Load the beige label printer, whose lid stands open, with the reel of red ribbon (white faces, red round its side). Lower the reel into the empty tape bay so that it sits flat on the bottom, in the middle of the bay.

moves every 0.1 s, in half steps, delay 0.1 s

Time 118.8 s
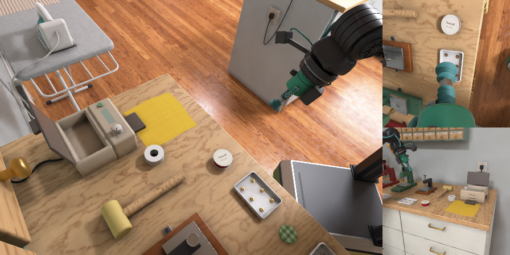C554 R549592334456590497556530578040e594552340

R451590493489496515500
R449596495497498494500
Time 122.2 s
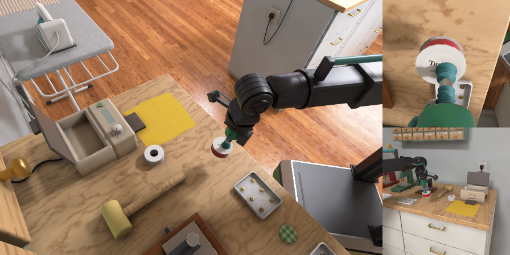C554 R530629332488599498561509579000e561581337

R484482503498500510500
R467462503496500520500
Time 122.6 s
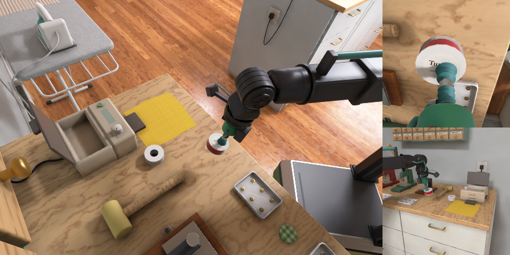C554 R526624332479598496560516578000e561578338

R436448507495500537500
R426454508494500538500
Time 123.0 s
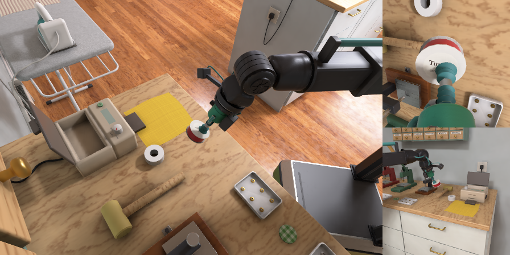C554 R511613333454589493553534577000e559572341

R396486508499500523500
R393494508501500516500
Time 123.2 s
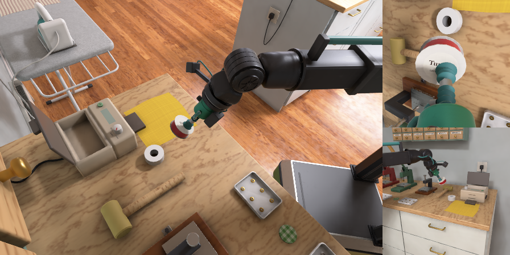C554 R501611334445583492550540577000e554572342

R393498508
R398500509
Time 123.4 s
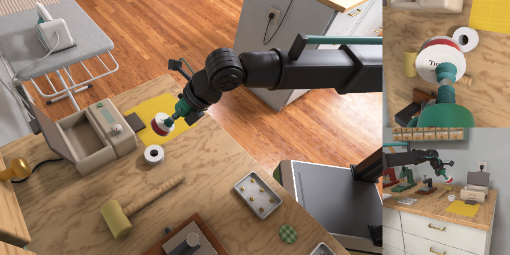C554 R489611335442581492548542577000e545572342

R393500510502500493500
R393500510504500486500
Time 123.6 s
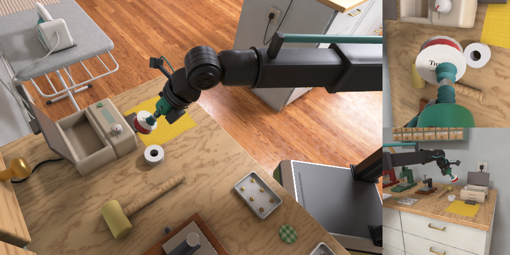C554 R478611336442581492548542577000e534572343

R396500508505500476500
R403500507506500468500
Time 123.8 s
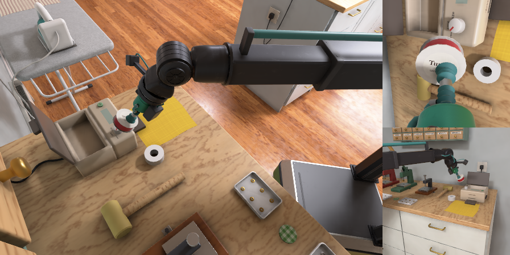C554 R467611337447585494551537577000e520571343

R408500508505502463500
R415502507505502463500
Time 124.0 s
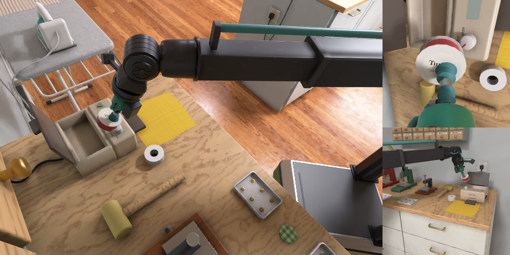C554 R457610338458591496555529578000e505569342

R423508508505500463500
R430516506503500465500
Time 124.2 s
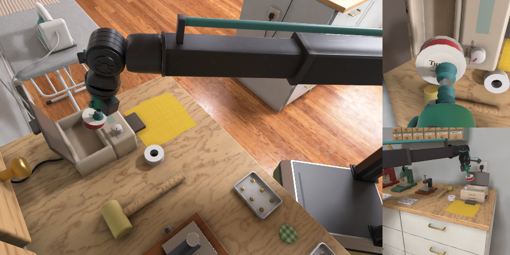C554 R448611338471596497559520578000e490566342

R440526506503500468500
R452532503503500470500
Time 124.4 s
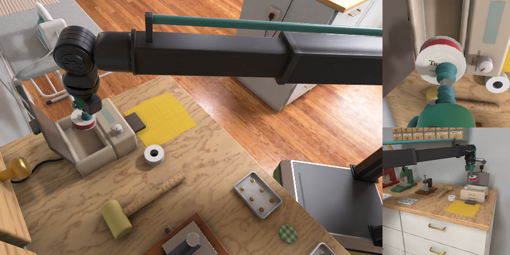C554 R440613339484599498561511578000e477566342

R470534503503500476500
R483532502501500483500
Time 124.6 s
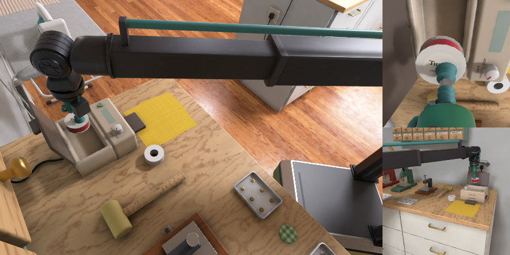C554 R436617339494600500562504578000e466569342

R494522503499500490500
hold
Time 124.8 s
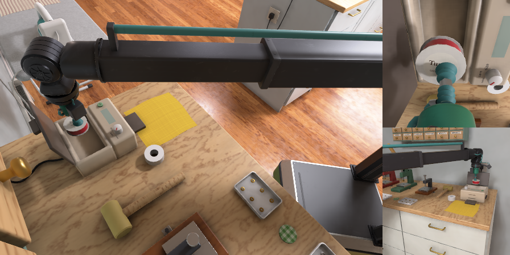C554 R435620339499600500562501578000e460572342

hold
hold
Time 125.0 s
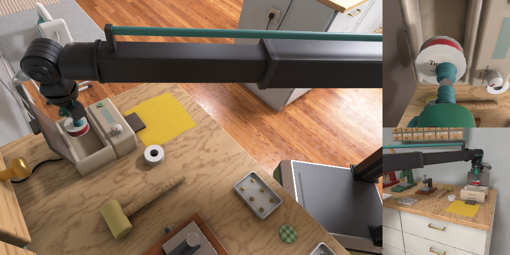C554 R435620340500600499562500578000e459573342

R499516499
R499534499
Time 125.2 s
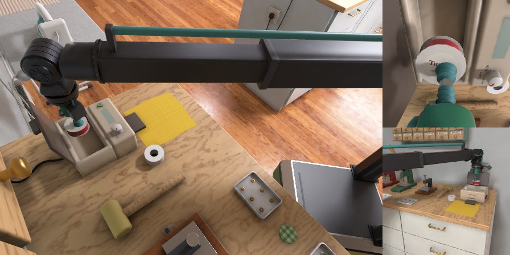C554 R435621340500600499562500578000e460573342

R497546500
R499546501
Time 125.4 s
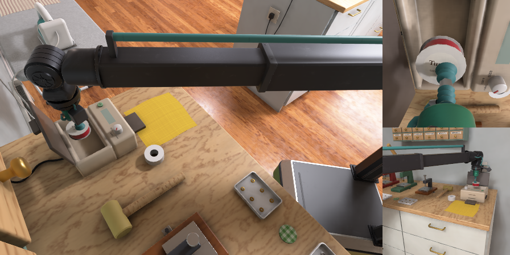C554 R435625339500600499562500578000e459576342

R500542500
R500538500
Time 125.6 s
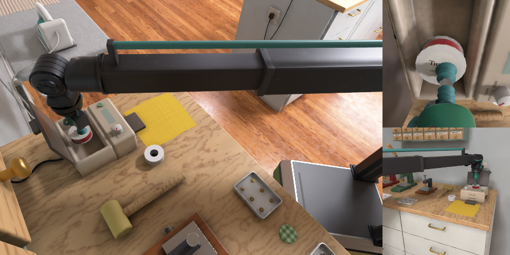C554 R434630340500600499562500578000e459580342

R500532500
R500524500
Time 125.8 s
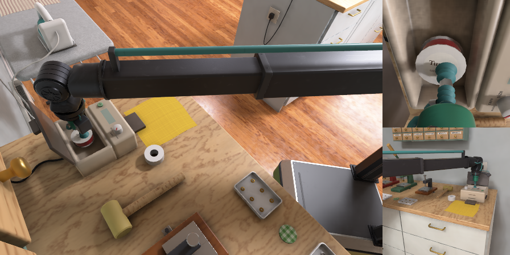C554 R434634340500600499562500578000e459584342

R500520500
R500514500
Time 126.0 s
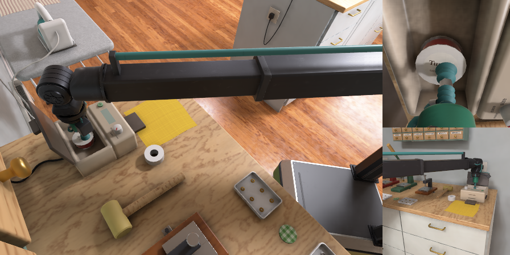C554 R434636340500600499562500578000e459587342

R500508500
hold
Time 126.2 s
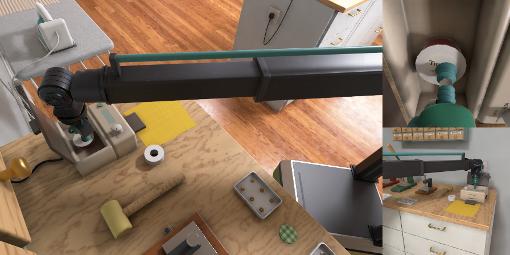C554 R434637339500600500562500578000e459588342

hold
R500502500501500499530
R500498500
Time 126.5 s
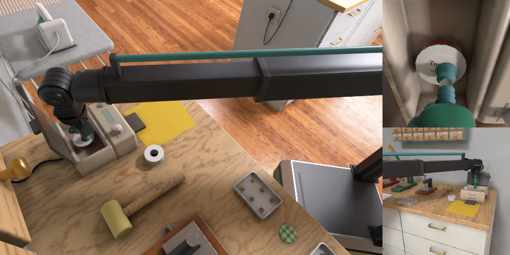C554 R434637339500600500562500578000e459588342

R500486500500500500500
R500468500
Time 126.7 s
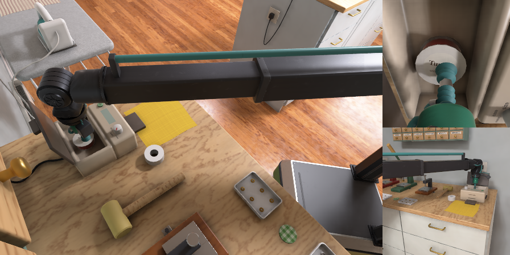C554 R434637339500600500562500578040e459588342

R503442500500500503500
R506424500498500507500
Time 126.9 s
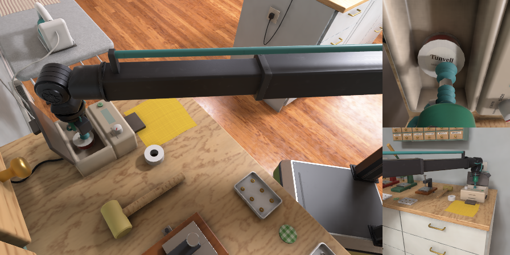C554 R434633339500600500562500578040e459585342

R514424501498500518500
R522432504497500530500
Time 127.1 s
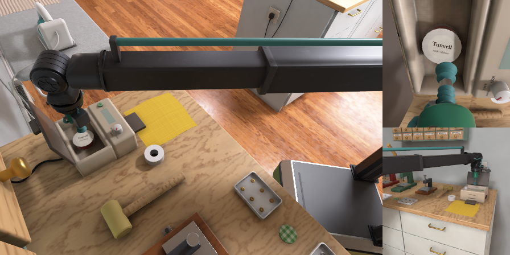C554 R435624339496600499562503578040e461578342

R528444504498500537500
R528452501497500538500
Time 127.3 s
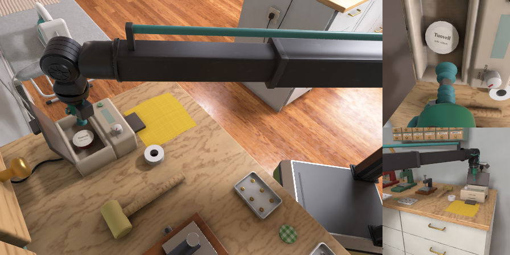C554 R438617340484599498561511578040e468572343

R528456501497500538500
R527456503497500535500
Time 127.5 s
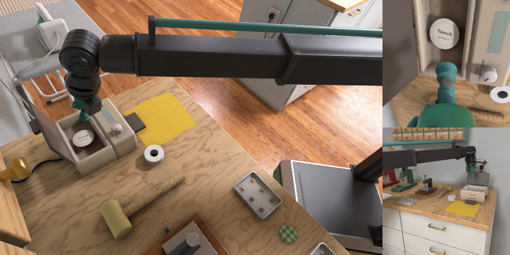C554 R441613340471596497559520578040e478568343

R524462503497500532500
R518470502497500527500
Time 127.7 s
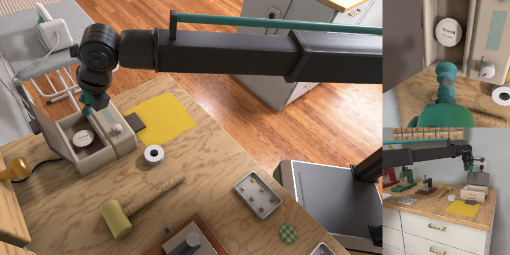C554 R444608340459591496556529578040e487566344

R511484501499500514500
R503494500
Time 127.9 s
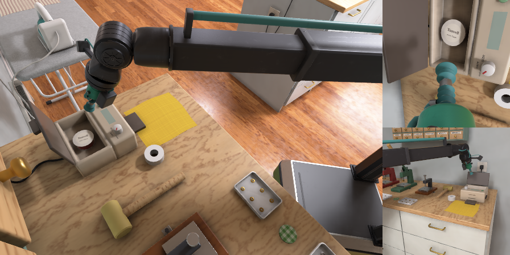C554 R446605341451587495553534578040e493565345

hold
hold
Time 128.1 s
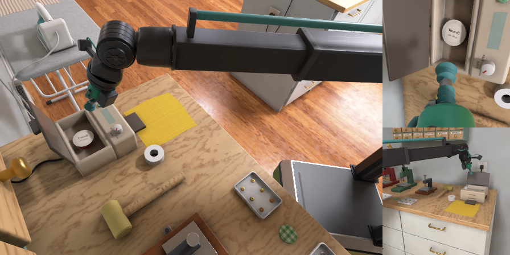C554 R446605340450587496553534578040e494565345

hold
hold
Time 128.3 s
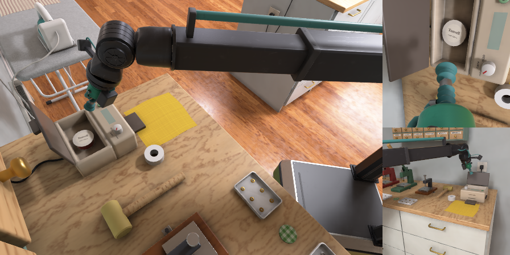C554 R446605341450587496553534578040e494565345

hold
hold
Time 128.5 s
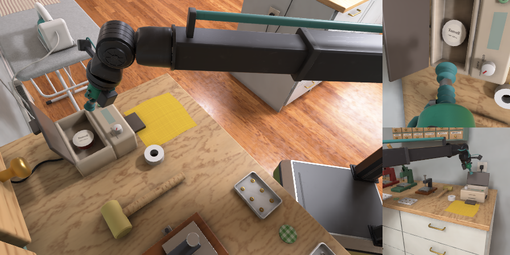C554 R446605341450587496553534578040e494565345

hold
hold
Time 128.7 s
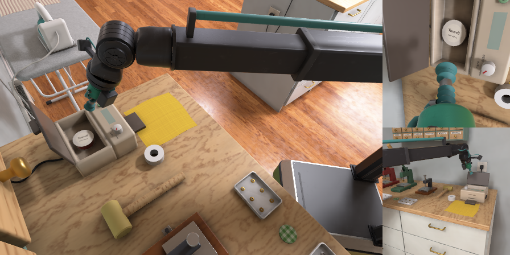C554 R446605341451587496553534578040e494565345

hold
